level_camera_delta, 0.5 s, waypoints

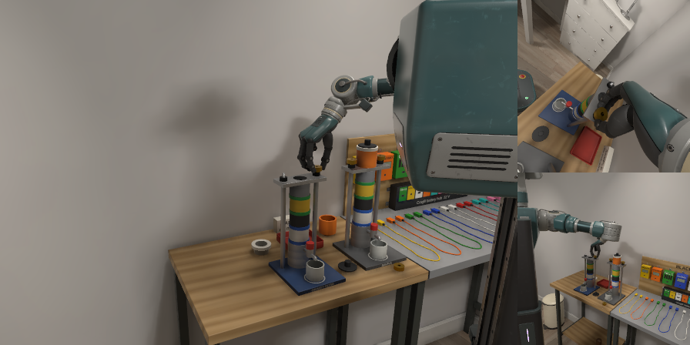R 156 297 1039, 1 100 0, -88 1 -47, 21, tips 15 27 124, 24 63 125, 6 64 125, -10 43 56, -22 41 51. Base. Camera 595, 0 29 96, 100 1 0

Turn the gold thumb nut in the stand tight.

R499500500500515501485t500511497i499496499m500496499r499500500l500500500 B500500500
